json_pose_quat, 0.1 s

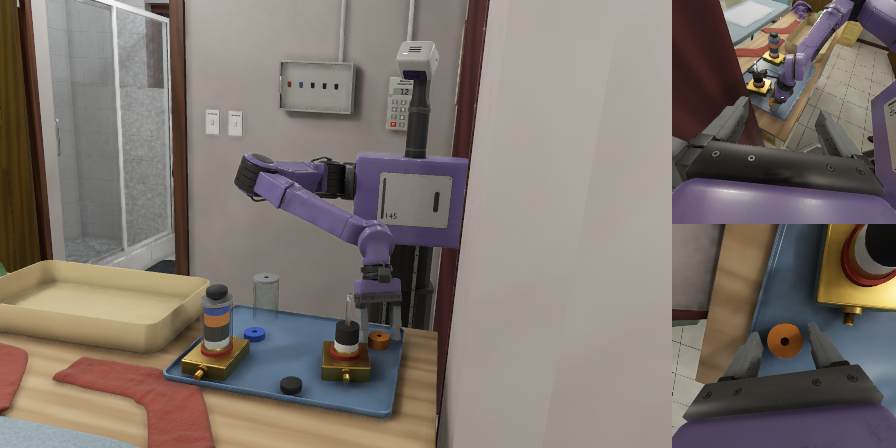R 498 -86 31, 33 12 -94, 34 -94 0, 64. L 392 130 338, 26 -83 -49, -97 -24 -9, 94. Base. Camera 1495 -147 521, -97 -5 -24, -6 100 5
{"right": {"position": [0.498, -0.086, 0.031], "rotation": [0.029, -0.969, -0.172, -0.174], "gripper": 0.064}, "left": {"position": [0.392, 0.130, 0.338], "rotation": [0.278, 0.666, -0.549, 0.421], "gripper": 0.094}, "base": [0.000, 0.000, 0.000]}

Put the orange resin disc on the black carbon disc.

{"right": {"position": [0.498, -0.087, 0.031], "rotation": [0.033, -0.969, -0.172, -0.173], "gripper": 0.042}}
